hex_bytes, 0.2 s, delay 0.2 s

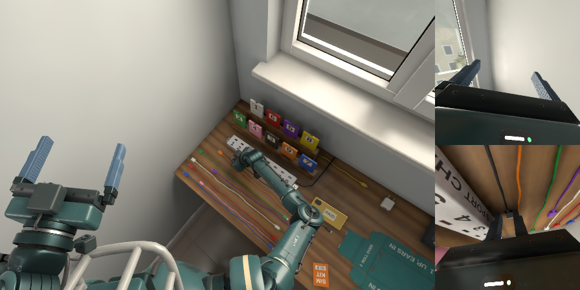R -83 1123 439, -39 86 33, -65 0 -76, 24. L -273 340 167, 6 11 99, -97 -21 9, 110. Base. Camera 1142, -14 90 42, 99 15 0

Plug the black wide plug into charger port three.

801802809800800800C8E800800800800800800000800800800
